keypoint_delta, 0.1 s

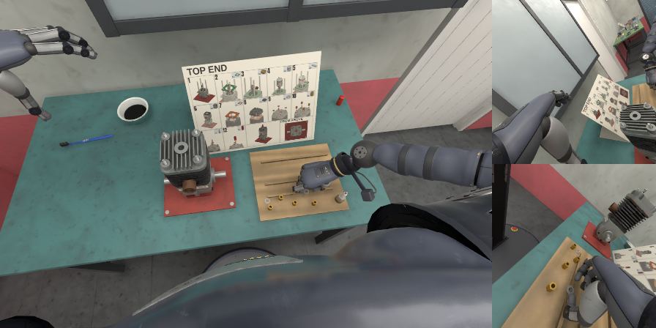R 198 712 264, -4 100 0, -99 -4 -13, 15, tips 17 26 106, 17 68 108, 7 43 74, -9 40 66, -22 39 59. L -317 309 314, 29 91 30, -63 42 -65, 96, tips 15 23 117, 21 -116 117, 4 -117 119, -12 -118 115, -28 -114 94. Base. Head -16 63. Camera 732, 0 89 45, 100 0 0

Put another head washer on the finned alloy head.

R500513500496500500504500501t500500500i500500500m500500500r500500500l500500500 L500500500t501500500m500500500l499500500 B500500500 E500500
